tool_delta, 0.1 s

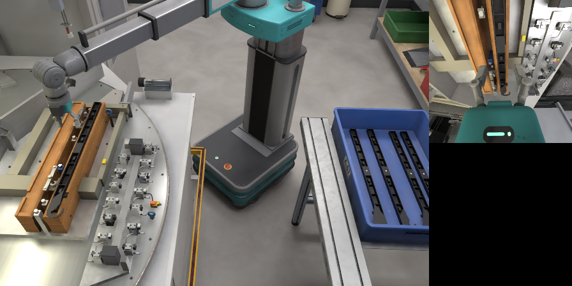R -469 786 850, 0 100 0, 100 0 -5, 46. Camera 1930, 0 72 70, 100 0 0

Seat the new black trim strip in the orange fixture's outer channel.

R500500498
